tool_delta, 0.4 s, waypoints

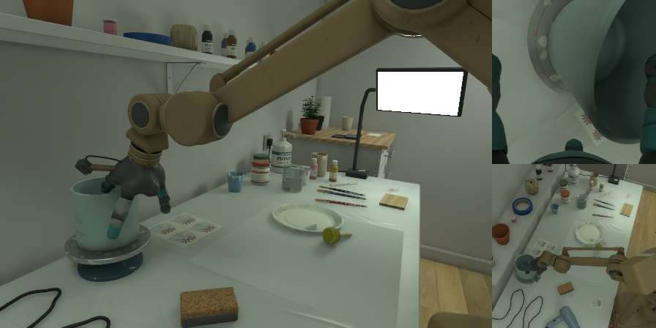R -232 249 599, -34 91 22, 3 -22 97, 133, tips 0 -78 120, 67 39 121, -67 39 121. Camera 410, 1 24 97, 100 -4 0

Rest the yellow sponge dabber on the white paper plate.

R501501493500500500499t500503499i498499499m501499499
